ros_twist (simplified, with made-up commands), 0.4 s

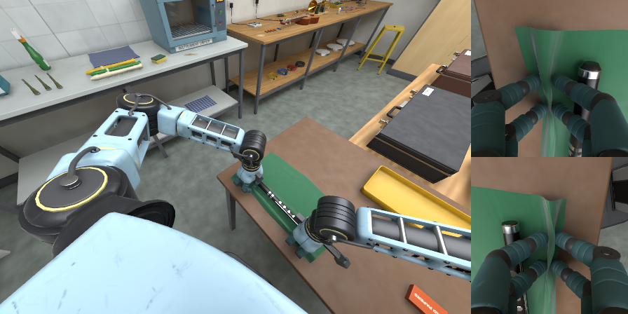R 304 -66 15, 0 0 -100, -95 31 0, 5, tips 19 -9 131, 19 12 131, -19 9 131, -19 -10 131. L 381 162 15, 0 0 -100, 95 -31 0, 11, tips 19 11 131, 19 -17 131, -19 -9 131, -19 10 131. Base. Camera 115 42 555, 51 35 -79, 56 -83 0

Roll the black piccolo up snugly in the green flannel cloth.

right_twist: {linear: {x: 0.000, y: 0.000, z: 0.000}, angular: {x: 0.00, y: 0.00, z: 0.00}}
right_gripper: {position: 0.000}
right_thumb: {thumb_x: 0.000, thumb_y: 0.015, thumb_z: 0.000}
right_index: {index_x: 0.000, index_y: -0.011, index_z: 0.002}
right_middle: {middle_x: 0.000, middle_y: -0.013, middle_z: 0.001}
right_ring: {ring_x: 0.000, ring_y: 0.009, ring_z: 0.000}
left_twist: {linear: {x: 0.000, y: 0.000, z: 0.001}, angular: {x: 0.00, y: 0.00, z: 0.00}}
left_gripper: {position: 0.007}
left_thumb: {thumb_x: 0.000, thumb_y: -0.011, thumb_z: 0.000}
left_index: {index_x: 0.000, index_y: 0.000, index_z: 0.000}
left_middle: {middle_x: 0.000, middle_y: 0.012, middle_z: 0.001}
left_ring: {ring_x: 0.000, ring_y: -0.009, ring_z: 0.000}
cmd_vel: {linear: {x: 0.000, y: 0.000}, angular: {z: 0.000}}
